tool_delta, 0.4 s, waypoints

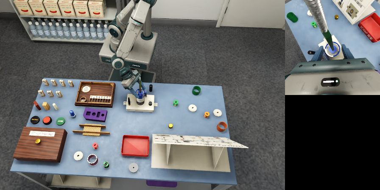R -15 1093 717, 52 79 -32, -53 0 -85, 61. Base. Camera 1234, 0 84 54, 100 0 0

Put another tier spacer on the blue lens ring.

R519502439500500500509 B500500500
